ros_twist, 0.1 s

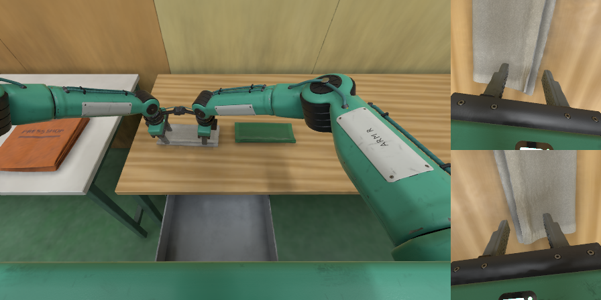R 696 86 856, 20 9 -97, 98 -5 20, 53. L 701 246 854, 19 -11 -98, -98 4 -19, 52. Base. Head 0 52. Camera 132 2 1487, 61 0 -79, 0 -100 0

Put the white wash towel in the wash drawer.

right_twist: {linear: {x: 0.001, y: 0.002, z: -0.048}, angular: {x: 0.00, y: 0.05, z: 0.00}}
right_gripper: {position: 0.051}
left_twist: {linear: {x: -0.002, y: 0.004, z: -0.049}, angular: {x: 0.00, y: 0.05, z: 0.00}}
left_gripper: {position: 0.051}
cmd_vel: {linear: {x: 0.000, y: 0.000}, angular: {z: 0.00}}
head: {pan: 0.00, tilt: 0.00}
